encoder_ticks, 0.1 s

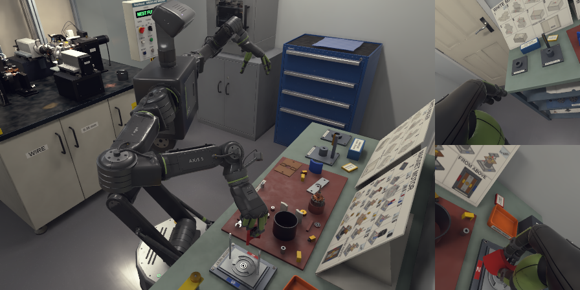R joints 105 93 -113 127 45 -83 80, 372 -471 113, -6 -12 -99, 73 -68 4, 4, tips 14 38 124, 23 56 126, 6 57 125, -10 43 56, -22 42 50. L joints 82 82 -39 136 91 -98 52, 333 302 306, 0 0 -100, -100 0 0, 96, tips 15 12 123, 21 -106 124, 4 -106 125, -13 -107 122, -28 -104 102. Torso joints 435. Base. Camera 376 -1083 775, -13 84 -53, 99 15 -1
3238,3101,768,3492,2556,1099,2956,4,14,38,124,23,56,126,6,57,125,-10,43,56,-22,42,50,2981,2985,1601,3600,3079,932,2635,96,15,12,123,21,-106,124,4,-106,125,-13,-107,122,-28,-104,102,435,0,0,2048

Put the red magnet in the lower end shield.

3225,3050,774,3466,2573,1005,3092,0,18,62,114,21,43,120,5,47,119,-10,43,56,-21,42,51,2980,2986,1601,3600,3079,932,2635,96,15,12,123,21,-106,124,4,-106,125,-13,-107,122,-28,-104,102,435,0,0,2048
